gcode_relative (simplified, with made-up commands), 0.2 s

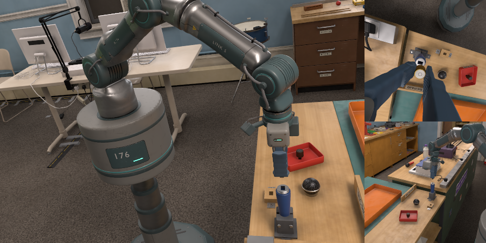R 564 428 215, -7 3 -100, -92 38 8, 22. Camera 1228 185 751, -88 3 -47, 14 97 -19

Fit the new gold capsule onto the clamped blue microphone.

G91 G1 X-0.4 Y-0.4 Z-18.5 A0.0 B0.0 C0.0 S0.0
